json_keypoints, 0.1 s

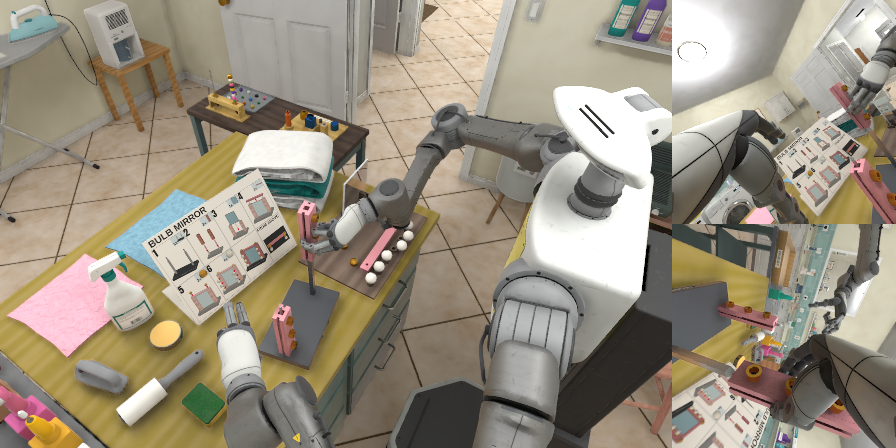R 593 50 282, 90 18 -41, -19 98 1, 36, tips 14 24 134, 26 76 135, 7 77 136, -11 46 60. L 541 383 332, 50 -41 -77, -60 48 -64, 104, tips 9 10 133, 26 -112 135, 6 -113 135, -11 -43 71. Base. Camera 157 669 1120, 35 -60 -72, -87 -50 -1
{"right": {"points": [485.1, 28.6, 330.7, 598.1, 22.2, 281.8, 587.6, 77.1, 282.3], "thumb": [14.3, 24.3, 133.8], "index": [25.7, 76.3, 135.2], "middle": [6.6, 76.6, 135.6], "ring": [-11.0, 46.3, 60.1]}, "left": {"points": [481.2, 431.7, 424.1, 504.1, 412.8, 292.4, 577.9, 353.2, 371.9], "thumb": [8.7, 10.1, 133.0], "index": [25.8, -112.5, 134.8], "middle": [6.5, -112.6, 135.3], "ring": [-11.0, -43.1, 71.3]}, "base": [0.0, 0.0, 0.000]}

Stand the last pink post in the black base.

{"right": {"points": [484.6, 28.8, 301.8, 596.1, 29.8, 253.0, 588.4, 70.0, 253.3], "thumb": [16.3, 66.3, 116.8], "index": [22.8, 53.3, 128.1], "middle": [6.3, 53.6, 126.9], "ring": [-11.0, 45.8, 60.3]}, "left": {"points": [481.1, 431.4, 424.4, 504.0, 412.7, 292.6, 577.7, 353.0, 372.0], "thumb": [8.8, 9.9, 133.1], "ring": [-11.0, -43.1, 71.2]}}
